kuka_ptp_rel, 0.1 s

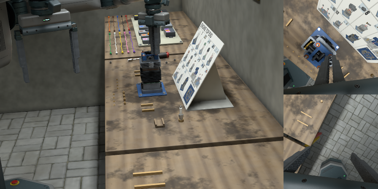R joints 117 35 -107 52 -72 103 -125, 732 -405 348, 0 1 -100, -64 -77 0, 128. L joints 93 45 -81 79 -90 101 -63, 694 363 193, 0 0 -100, 99 -12 0, 9. Torso joints 654. Base. Camera 1492 -1370 734, -42 83 -36, 90 43 -6

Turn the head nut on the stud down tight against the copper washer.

L: GRIP(24.1)
